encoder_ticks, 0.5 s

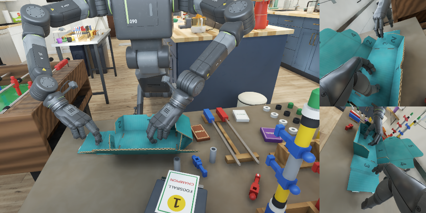R joints 84 29 -128 64 -18 30 93, 538 -148 28, 3 5 -100, 29 95 6, 95, tips 15 -9 124, 24 101 125, 6 102 125, -10 40 66, -21 39 59. L joints 78 35 -116 80 101 -17 -6, 503 113 18, -12 -14 -98, -72 69 -1, 38, tips 15 -20 125, 24 -74 125, 6 -72 124, -10 -40 66, -21 -39 59. Torso joints 330. Base. Camera 1056 201 450, -87 -12 -48, -11 99 -5
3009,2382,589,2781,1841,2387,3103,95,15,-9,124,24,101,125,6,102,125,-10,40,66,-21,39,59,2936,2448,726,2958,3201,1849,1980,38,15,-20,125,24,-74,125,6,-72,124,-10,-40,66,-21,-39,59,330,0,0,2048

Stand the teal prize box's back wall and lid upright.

3051,2410,578,2921,1780,2219,3053,48,15,17,124,24,76,125,6,78,125,-10,40,66,-21,39,60,2920,2446,732,2946,3210,1848,1963,45,15,-20,124,24,-73,125,6,-86,128,-10,-41,66,-21,-39,59,330,0,0,2048
